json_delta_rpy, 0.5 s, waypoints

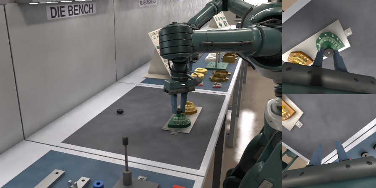R 399 -194 976, 0 0 -100, 86 -52 0, 36. L 348 139 925, 0 0 -100, 69 72 0, 27. Base. Camera 100 1180 1355, 34 -88 -33, -93 -36 -1

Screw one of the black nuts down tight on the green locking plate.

{"right": {"position": {"x": 0.1, "y": 0.8, "z": 0.6}}, "left": {"position": {"x": 0.1, "y": 0.7, "z": -0.8}, "rotation": {"roll": 0.0, "pitch": 0.4, "yaw": -60.5}, "grip": 0.16}, "base": {"forward": 0.0, "left": -0.1, "turn_left": 0.0}}
